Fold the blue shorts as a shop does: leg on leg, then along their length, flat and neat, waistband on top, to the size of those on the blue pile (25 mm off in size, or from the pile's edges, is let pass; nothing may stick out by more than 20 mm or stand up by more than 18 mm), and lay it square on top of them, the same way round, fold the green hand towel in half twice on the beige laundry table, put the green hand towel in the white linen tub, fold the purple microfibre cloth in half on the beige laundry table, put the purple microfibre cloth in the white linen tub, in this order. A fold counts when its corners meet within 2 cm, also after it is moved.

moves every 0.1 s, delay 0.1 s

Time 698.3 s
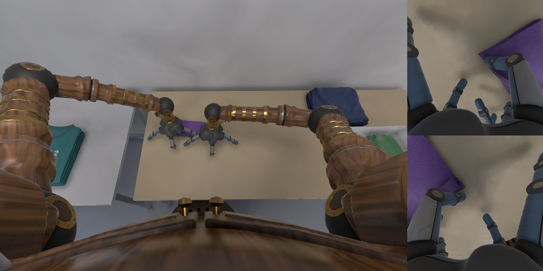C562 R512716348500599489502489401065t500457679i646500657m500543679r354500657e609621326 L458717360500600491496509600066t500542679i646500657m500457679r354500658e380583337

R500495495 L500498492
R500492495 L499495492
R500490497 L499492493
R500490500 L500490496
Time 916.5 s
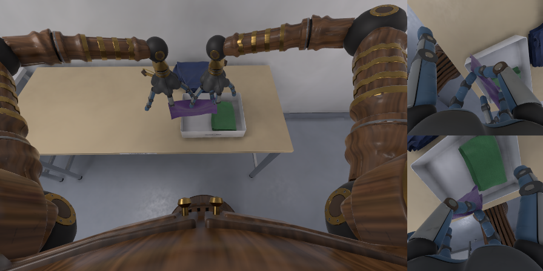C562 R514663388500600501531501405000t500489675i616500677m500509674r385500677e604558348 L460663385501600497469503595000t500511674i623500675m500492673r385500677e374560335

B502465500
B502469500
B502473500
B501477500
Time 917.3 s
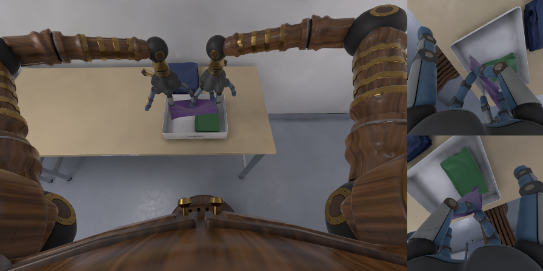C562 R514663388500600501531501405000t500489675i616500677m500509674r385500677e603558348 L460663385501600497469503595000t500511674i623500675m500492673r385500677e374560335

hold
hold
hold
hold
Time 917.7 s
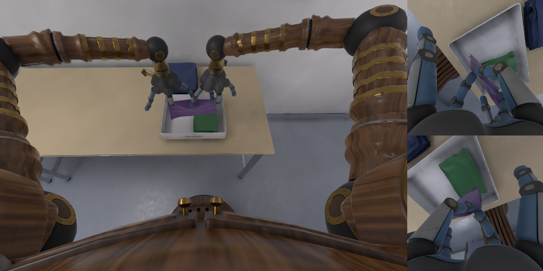C562 R514663388500600501531500405000t500489675i616500677m500509674r385500677e604558348 L460663385501600497469503595000t500511674i623500675m500492673r385500677e374560335

hold
hold
hold
hold
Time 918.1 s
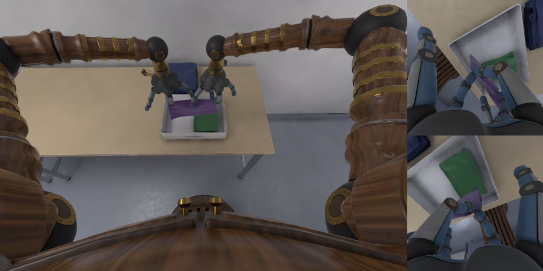C562 R514663388500600501531500405000t500489675i616500677m500509674r385500677e604558348 L460663385501600497469503595000t500511674i623500675m500492673r385500677e374560335

hold
hold
hold
hold
R501501498 L500501498502500501500
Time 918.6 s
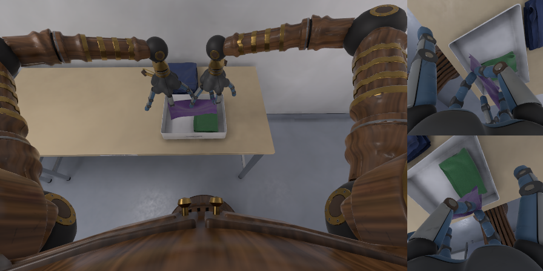C562 R514663388500600501531500405000t500489675i616500677m500509674r385500677e604558348 L460663385501600497469503595000t500511674i623500675m500492673r385500677e374560335

R500504497 L501504497503500501500
R500505497 L501505497
R500506497 L500506496
R501507497 L500507497
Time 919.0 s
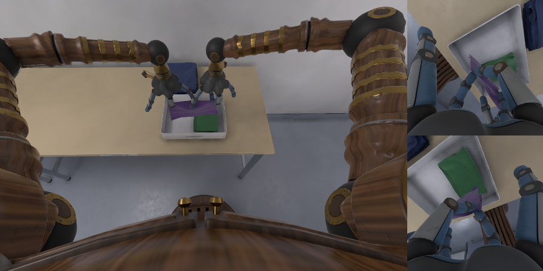C562 R514665388500600501531500405000t500489675i616500677m500509674r385500677e604559348 L460665384500600500469500595000t500511674i623500675m500492673r385500677e374561335

R501508497 L501508497
R501509497 L501508497
R501509497 L500509496
R501510497 L500510497
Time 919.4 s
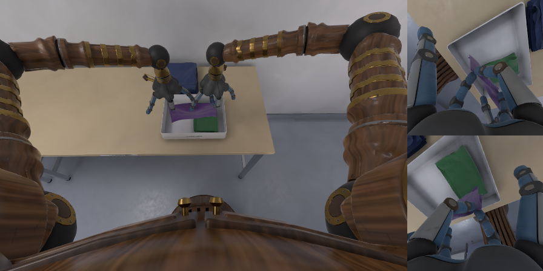C562 R514669387500600500531500405000t500489675i616500677m500509674r385500677e604561348 L460669384500600500469500595000t500511674i623500675m500492673r385500677e374563335

R500510497 L500511497
R500511497e495507502 L501511497e505507503
R500512497e495507502 L501511498e505506503
R500512498e496510501 L501511498
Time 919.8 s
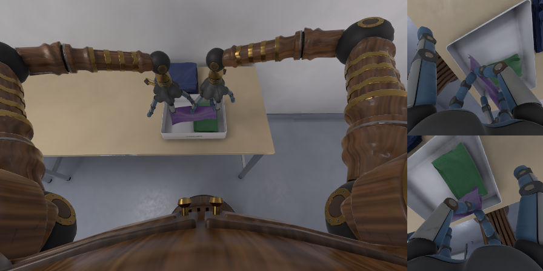C562 R514674386500600500531500405000t500489675i616500677m500509674r385500677e603564348 L460675383500600500469500595000t500511674i623500675m500492673r385500677e374566335

R501512498e496511501 L500512498
R501512499e496510501 L500513500
R501512501e496509501 L500512501
R500511505 L501510504
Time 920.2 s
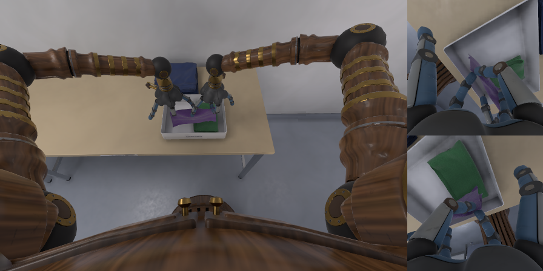C562 R514680386500600500531500405000t500489675i616500677m500509674r385500677e602567348 L460681383500600500469500595000t500511674i623500675m500492673r385500677e375570336

R500509508 L501509507
R500507509 L500508509
R500505510 L499505510
R500503511 L499503512
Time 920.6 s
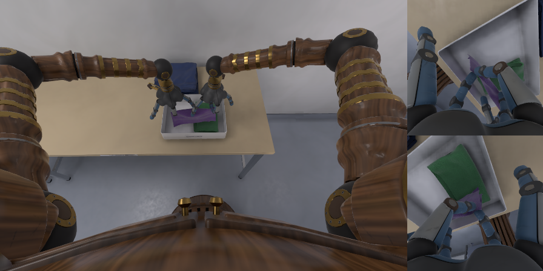C562 R514685390500600500531500405000t500489675i616500677m500509674r385500677e600571349 L460685387500600499469501595000t500511674i623500675m500492673r385500677e377573337

R500503512 L500502512
R500503511 L500503511
R500503510 L500503511
R501503511 L501503510
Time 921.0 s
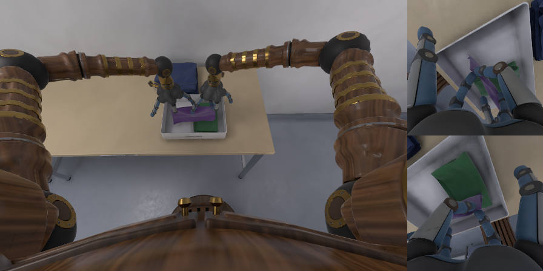C562 R514686396500600500531500405000t500489675i616500677m500509674r385500677e598573350 L460686392500600499469501595000t500511674i623500675m500492673r385500677e380575338

R500503510e491504503 L500502510501500500500e509503505
R500502509e490503503 L500502510e508501505
R500502509 L500502509
R500502508 L500503507
